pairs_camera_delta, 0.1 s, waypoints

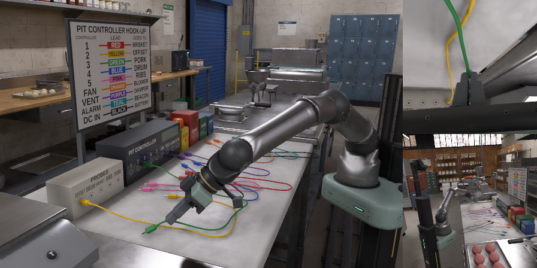R -74 206 880, -69 70 17, 2 26 -97, 2. Camera 478, 1 -97 -26

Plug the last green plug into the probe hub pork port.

position x=+5 y=-16 z=+58 rotation rx=+0.4 ry=+1.8 rz=+0.3 grip=-2
